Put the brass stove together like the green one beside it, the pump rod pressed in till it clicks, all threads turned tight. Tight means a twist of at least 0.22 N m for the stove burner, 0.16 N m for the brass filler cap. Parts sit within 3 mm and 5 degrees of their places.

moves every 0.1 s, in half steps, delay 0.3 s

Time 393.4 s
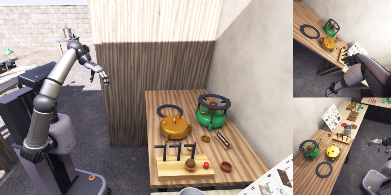C528 R434583444500600500596500473081t513490603i518589604m503590605r489590602e384590402

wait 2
Ri501500500r500491501
Rm501500500r500464495
Ri502500500m502500500r502446473
Rr502455456
Rr502478459
Rr501496477
hold
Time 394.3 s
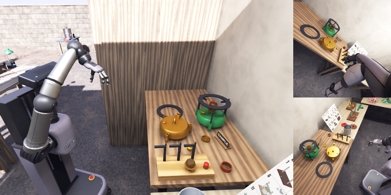C528 R434583444500600500596500473081t513490603i519589604m505590605r490545589e384590402

Rr500500497
R500498500
R500492500e500492500
R500482500e500482500
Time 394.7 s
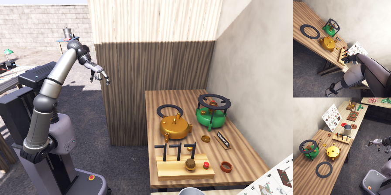C528 R434583444500600500596500473081t513489603i520589604m505590605r492534556e384590402

R500470502e500470500
R500460502e500460498
R500452502e500452500
R500442500e499448506
R500434500e498448516
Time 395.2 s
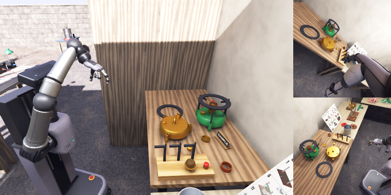C528 R434580444500600500596500473081t513489603i520589604m505590605r491534555e384586402

R500434500e498448516
R502440502e498448510
R502446502e500446502
R500446500e500446498
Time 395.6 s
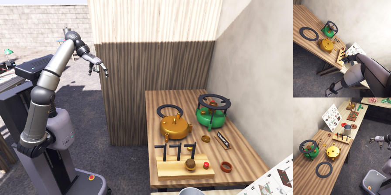C528 R434570444500600500596500473081t513489603i520589604m505590605r491534555e384577404

R500446500e500446500
R500448500e500446498
R500446500e500448502
R500448500e500448500
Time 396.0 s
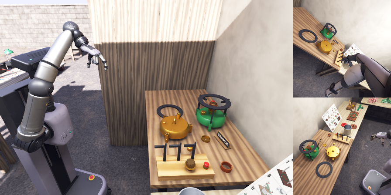C528 R434560444500600500596500473081t513489603i520589604m505590605r491534555e384568404

R500448500e500448500
R500450502e500448498
R500450502e501448496
R500446500e500448502
